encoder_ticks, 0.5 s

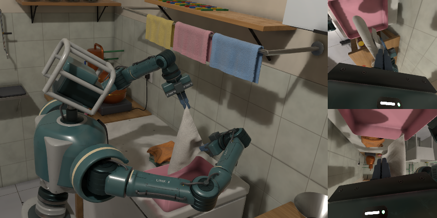R joints 86 42 -72 74 -48 79 99, 533 -122 252, -10 80 -59, -93 -28 -22, 2. L joints 114 8 -68 78 91 -98 -38, 474 -55 421, 39 -27 -88, 84 -30 46, 2. Torso joints 394. Base. Camera -287 -1049 927, 51 77 -39, 85 -52 8
3022,2526,1226,2894,1498,2952,3174,2,3350,2139,1279,2930,3085,938,1617,2,394,0,0,2048

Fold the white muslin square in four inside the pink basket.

3071,2479,1214,2836,1428,2985,3095,2,3353,2113,1264,2931,3098,897,1807,1,394,0,0,2048
